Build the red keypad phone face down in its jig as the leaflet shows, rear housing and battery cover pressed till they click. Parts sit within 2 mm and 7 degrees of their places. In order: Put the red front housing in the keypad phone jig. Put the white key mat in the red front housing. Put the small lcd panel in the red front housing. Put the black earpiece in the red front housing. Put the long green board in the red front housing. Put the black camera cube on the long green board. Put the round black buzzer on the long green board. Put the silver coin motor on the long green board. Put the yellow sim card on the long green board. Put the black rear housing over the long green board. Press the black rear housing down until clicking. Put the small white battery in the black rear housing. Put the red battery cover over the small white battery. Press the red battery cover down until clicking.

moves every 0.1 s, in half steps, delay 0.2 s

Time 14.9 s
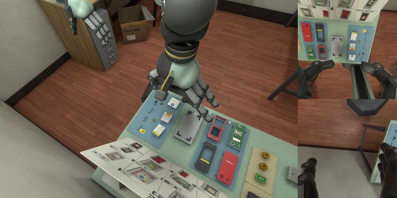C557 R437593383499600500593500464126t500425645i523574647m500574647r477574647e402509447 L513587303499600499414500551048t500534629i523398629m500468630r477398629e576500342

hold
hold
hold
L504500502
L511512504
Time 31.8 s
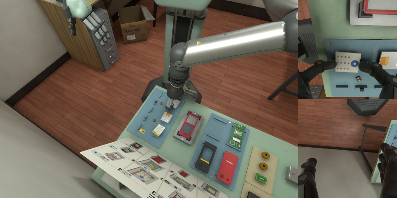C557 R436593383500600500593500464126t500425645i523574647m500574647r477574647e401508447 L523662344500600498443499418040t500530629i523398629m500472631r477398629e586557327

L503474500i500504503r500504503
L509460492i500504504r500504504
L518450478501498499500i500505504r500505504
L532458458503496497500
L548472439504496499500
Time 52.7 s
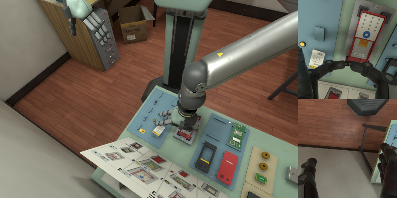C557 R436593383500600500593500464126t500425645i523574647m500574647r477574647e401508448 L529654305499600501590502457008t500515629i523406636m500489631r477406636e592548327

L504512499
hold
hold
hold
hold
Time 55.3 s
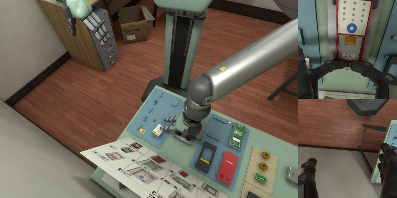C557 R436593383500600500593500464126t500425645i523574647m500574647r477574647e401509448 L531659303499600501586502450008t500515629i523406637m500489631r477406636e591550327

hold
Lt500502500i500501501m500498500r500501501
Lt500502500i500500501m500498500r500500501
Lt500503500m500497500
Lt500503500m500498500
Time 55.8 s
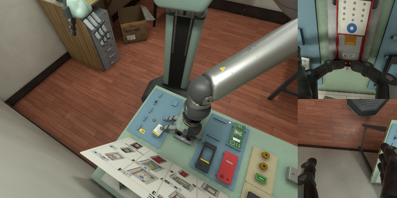C557 R436593383500600500593500464126t500425645i523574647m500574647r477574647e401509448 L531659303499600501586502450010t500515629i523406636m500488631r477406636e591550327

hold
Lt500502500i500499499r500499499
Lt500502500
hold
hold
L504486502
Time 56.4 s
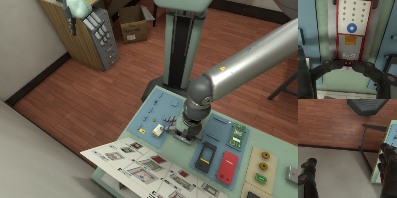C557 R436593383500600500593500464126t500425645i523574647m500574647r477574647e401509448 L531659303499600501586502450015t500518628i523409638m500486631r477409638e591550327

L511470501500504500500t500500501
L533460498500520500500t500499501i500493495r500493495
L554462495500538500500t500498500i500491493r500491493
L568476493500552500500t500498500i500494495r500494495
L574488493500560500500t500498500i500496496r500496496
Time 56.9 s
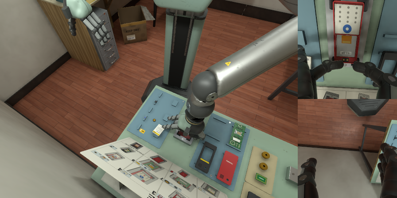C557 R436593383500600500593500464126t500425645i523574647m500574647r477574647e401509448 L535653303499600501581501441016t500519629i523407638m500485631r477407638e597545327

L571496493499562501500i500494494r500494494
L568498493499562501500i500491492r500491493
L564500494500560500500i500491492
L563498495500562500500i500493494m500500499e546500513
L564498497500564500500i500496496r500498498e550514514
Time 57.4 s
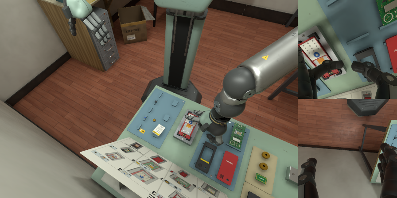C557 R436593383500600500593500464126t500425645i523574647m500574647r477574647e401509448 L554651300499600501538501407013t500517629i523402633m500485631r477401632e611540330

L565500496499562499500i500496496e549512516
L570500494497562500500i500499499e548512519
L571502493499562501500e547506520
L573510495500558500500e544508520
L568518493499550499500e537520518
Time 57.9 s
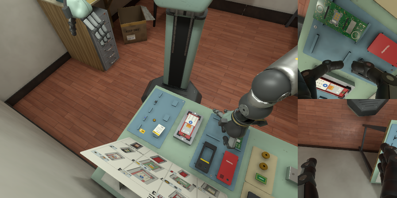C557 R436593383500600500593500464126t500425645i523574647m500574647r477574647e401509448 L571651299500600500481500402013t500517629i523397629m500486630r477397629e626542336

L547524496499530499500e523524511
L526526499500514500500
L507514502500506500500
hold
L499498501
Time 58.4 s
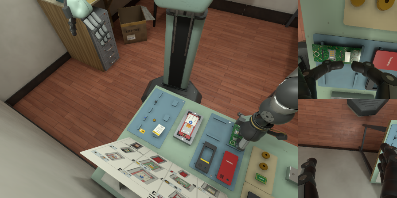C557 R436593383500600500593500464126t500425645i523574647m500574647r477574647e402509448 L584657297500600500451500413013t500517629i523398629m500486630r477397629e632546338

hold
L500500503
L500510503497500500500
L500520503
L500522503
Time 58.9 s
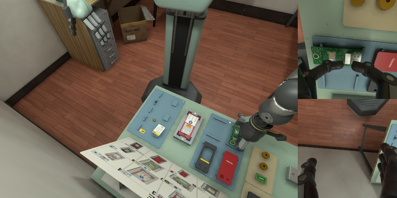C557 R436593383500600500593500464126t500425645i523574647m500574647r477574647e402509448 L584658297500600500451500413013t500517629i523398629m500486630r477397629e631547338

L500516503
L500508503
hold
hold
hold
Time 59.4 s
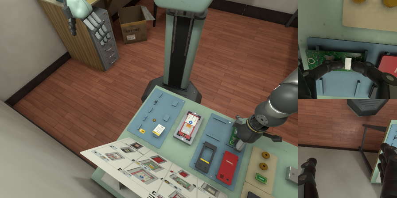C557 R436593383500600500593500464126t500425645i523574647m500574647r477574647e402509448 L584662297500600499451499413013t500516629i523398629m500486630r477397629e631549338

Lt500498500m500501500
Lt500495500m500505500
hold
Lt500496500m500505500
Lt500501500m500501500
Lt500500499i500502502m500502498r500502502
Li500504503r500505505
L500496500t500498499i500505504m500503499r500506505
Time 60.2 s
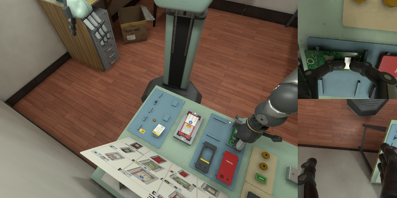C557 R436593383500600500593500464126t500425645i523574647m500574647r477574647e402509448 L584662297500600499451499413006t500513629i523398629m500489631r477397629e631549338

L499492501
L499482501i500505504r500502502
L494470502i500505504
L478452506m500503498
L458442510
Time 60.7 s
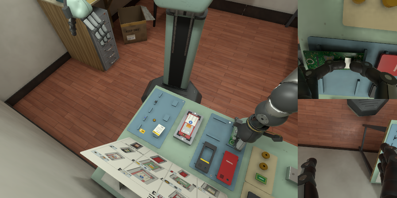C557 R436593383500600500593500464126t500425645i523574647m500574647r477574647e402509448 L584660297500600499451499413006t500513629i523404634m500489631r477406637e631547338

L431456518m500504498
L407478521501502499500e438488469
L395494523e417494464
L392498523503502500500
L395500526
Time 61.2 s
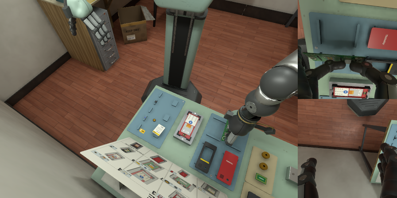C557 R436593383500600500593500464126t500425645i523574647m500574647r477574647e402509448 L566650301500600499450500413006t500513629i523407637m500489631r477404635e620543333

L399502525501502501500
L408510523
L424520519
L448528514
L477528507
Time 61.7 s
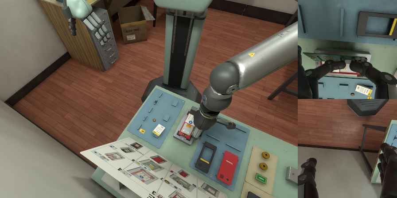C557 R436593383500600500593500464126t500425645i523574647m500574647r477574647e402509448 L539652307500600501449501414006t500513629i523407637m500489631r477404635e599547327

L494518502
hold
hold
hold
hold
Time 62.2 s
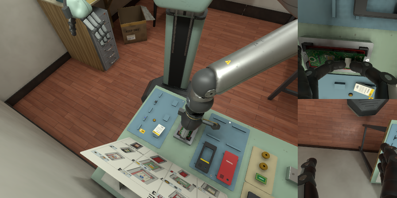C557 R436593383500600500593500464126t500425645i523574647m500574647r477574647e402509448 L534657308500600501449501414006t500513629i523407637m500490631r477404635e596550327

hold
L504498502500500503500
L504498502498500510500
L503498500496500511500
L503500500
L501502501500500503500
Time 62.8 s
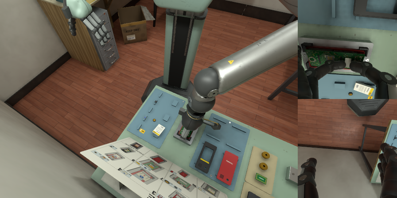C557 R436593383500600500593500464126t500425645i523574647m500574647r477574647e401509448 L534657308496600500449498414006t500513629i523407637m500490631r477404635e600550328

L503502503
L503502503
L503504503
L501506501
hold
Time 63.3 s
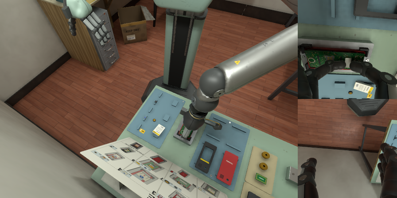C557 R436593383500600500593500464126t500425645i523574647m500574647r477574647e401509448 L534658308494600500449497414006t500513629i523406636m500490631r477404635e601551328

hold
Lr500499499
Lt500499500
hold
Lt500499500
Lt500499500i500501501m500501500r500498499
Li500501500m500500501
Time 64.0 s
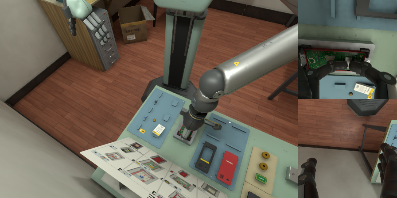C557 R436593383500600500593500464126t500425645i523574647m500574647r477574647e402509448 L534659308494600500449497414000t500511628i523405636m500493629r477405636e601551328

Lt500502500i500498498m500497501r500495496
Lt500504500i500497498m500493501r500494495
Lt500505501i500494495m500493501r500494495
Li500494495
Lt500502500r500498498
Lt500501500
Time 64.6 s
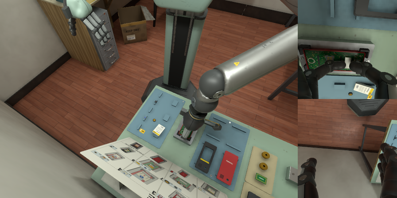C557 R436593383500600500593500464126t500425645i523574647m500574647r477574647e402509448 L534659308494600499449496414009t500514629i523401632m500487630r477399631e601551328

hold
Lr500498498
Lr500497497
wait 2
L500484506
L494470511500496500500
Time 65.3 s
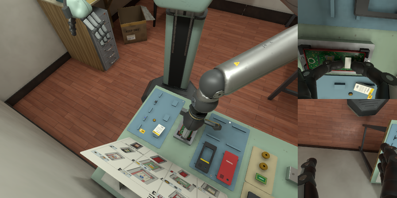C557 R436593383500600500593500464126t500425645i523574647m500574647r477574647e402509448 L534659308494600499449496414012t500516629i523398629m500486631r477400631e601551328

L480464526501480499500
L466468543501460499500
L457480551501448499500
L457492554503440500500
L458498553504438499500
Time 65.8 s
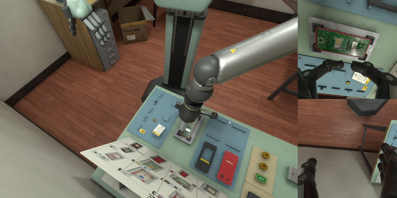C557 R436593383500600500593500464126t500425645i523574647m500574647r477574647e401509448 L528651316494600499472497404012t500516629i523398629m500486631r477400631e598549327

L462498547503438497500
L463500546503438497500e456514499
L463498543501438499500e455510500
L465498545501436499500e446494499
L462500547503436497500e443494502
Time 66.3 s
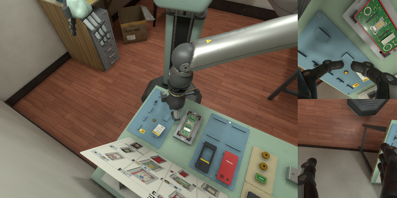C557 R436593383500600500593500464126t500425645i523574647m500574647r477574647e402509448 L517651329496600498530500405012t500516629i523398629m500486631r477400631e587554327

L460502549503438497500e440496505
L459500550503438497500e439498506
L459510550503442497500e441512509
L461520550503450497500e441514512
L474522534501468499500e451500511
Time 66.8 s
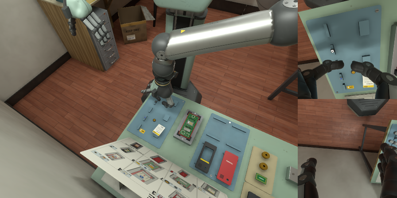C557 R436594383500600500593500463126t500425645i523574647m500574647r477574647e402510448 L505653342499600500577500436012t500516629i523398629m500486631r477400631e572553328

L489524518500484500500e474502507
L498514507
L503504503500498500500
hold
hold
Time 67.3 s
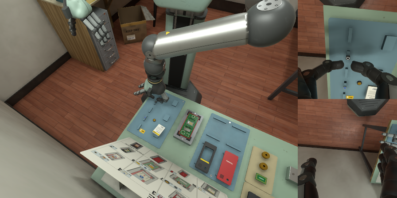C557 R436593383500600500593500464126t500425645i523574647m500574647r477574647e402509448 L501657346500600500586500450012t500516629i523398629m500486631r477400631e565554330

L501510501
L501522501
L503524500499502501500
L501518499
L501510501500500500500
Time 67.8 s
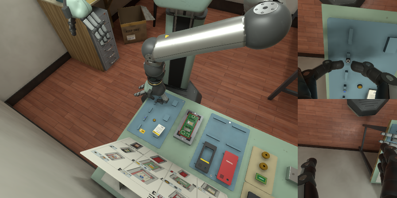C557 R436593383500600500593500464126t500425645i523574647m500574647r477574647e401509448 L501661346500600500586499449012t500516629i523398629m500486631r477400631e564556330

hold
hold
Lt500498500m500502500r500498498
Lt500495500m500505500
Lm500505500
Lt500496500m500505500
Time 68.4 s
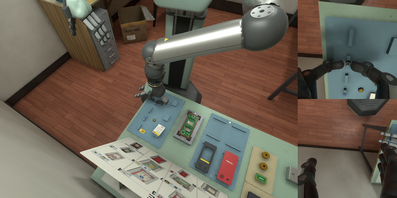C557 R436593383500600500593500464126t500425645i523574647m500574647r477574647e401509448 L501663346500600500586499449009t500514629i523398629m500488631r477400632e564557331

Lt500496500m500505500r500497497
Lt500500499i500501501m500502498
Li500503503m500502498r500499499
L503498500i500505504
L503494500t500499499m500503499r500500499
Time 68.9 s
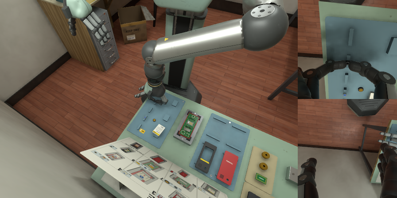C557 R436593383500600500593500464126t500425645i523574647m500574647r477574647e402509448 L501662346500600500586499449003t500512629i523398630m500491631r477401632e564557331

L503484500m500502499
L504472499i500503502r500499499
L510456491
L520448477
L537456454
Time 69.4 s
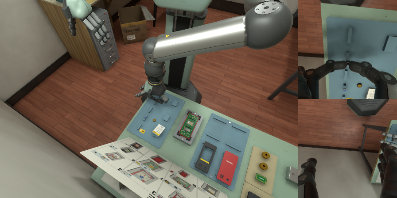C557 R436593383500600500593500464126t500425645i523574647m500574647r477574647e402509448 L502657345500600500586499449003t500512629i523404634m500491631r477405635e566554330

L554472434
L562488422e563480487
L562496419e557482492
L560498420
L563498420500502500500
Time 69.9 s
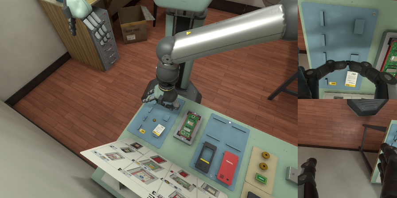C557 R436593383500600500593500464126t500425645i523574647m500574647r477574647e401509448 L515650328500600500586500450003t500512629i523405635m500491631r477405635e581547327

L562500422
L560504423
L552516435
L545526445
L526530469
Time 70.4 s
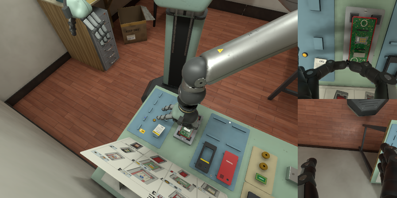C557 R436593383500600500593500464126t500425645i523574647m500574647r477574647e401509448 L530652307500600500586500449003t500512629i523405635m500491630r477405635e593547327

L512526487
L504516499
L503504500
hold
hold
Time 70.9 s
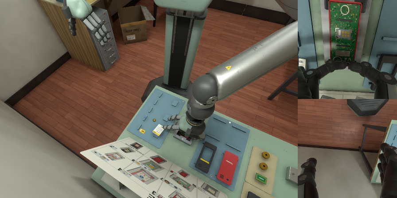C557 R436593383500600500593500464126t500425645i523574647m500574647r477574647e401509448 L534658303500600500586500449003t500512629i523405635m500491630r477405635e594550327

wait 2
L500500503
L500502503
L500504503
L501504501
L501504501
hold
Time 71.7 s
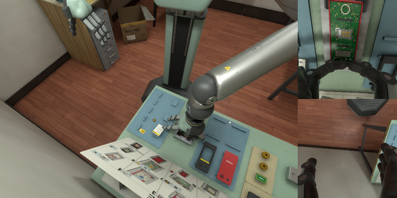C557 R436593383500600500593500464126t500425645i523574647m500574647r477574647e401509448 L534659303500600500586500449003t500512629i523405635m500491630r477405635e594551327

L501500501
L501500501
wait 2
Lm500501500r500498498
Lt500499500r500499499
Lt500501500m500499500r500499500
hold
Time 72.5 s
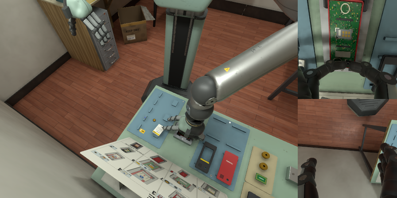C557 R436593383500600500593500464126t500425645i523574647m500574647r477574647e401509448 L534659303500600500586500449003t500512629i523405635m500491631r477405636e593551327

Lt500502500m500498500
Lt500502500r500499500
Lt500504500m500497500r500499500
Lt500504500m500497500
Lt500504500
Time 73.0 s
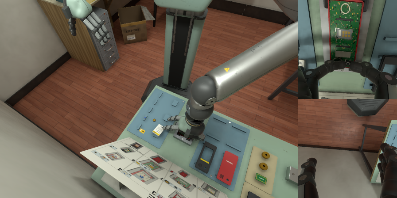C557 R436593383500600500593500464126t500425645i523574647m500574647r477574647e401509448 L534659303500600500586500449007t500514628i523405635m500489631r477404635e593551327

Lt500504501
hold
Lr500501501
hold
Lr500500501
hold
L501496501t500504502i500499500m500498500r500499499
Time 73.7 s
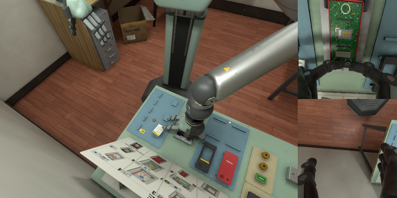C557 R436593383500600500593500464126t500425645i523574647m500574647r477574647e401509448 L533659303500600500586500449013t500517628i523405635m500487631r477405636e593551327

L498484504500502500500i500496497m500497500r500495496
L493470507500508500500i500495496r500495496e493478498
L474462515500528500500t500499500i500496496r500493494e477472499
L456464528501550501500i500498498e465472499
L447478534503564500500i500495495r500496496e452480500
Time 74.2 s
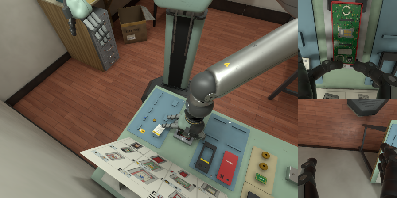C557 R436593383500600500593500464126t500425645i523574647m500574647r477574647e402509448 L531654304500600500581499441018t500520630i523403634m500484631r477402633e592547327

L450492531501566499500r500497497e448486501
L453498528500568500500e445486504
L454496527501568501500
L457500530503568500500
L457500527503566500500
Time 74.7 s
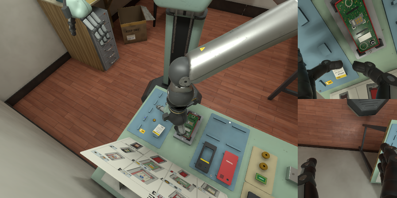C557 R436593383500600500593500464126t500425645i523574647m500574647r477574647e401508448 L517651312501600501531500405017t500518629i523402634m500484631r477398629e579542327

L457500527504566502500
L454504527503566503500
L451516530503564503500
L454526530501560501500
L469532522501544501500
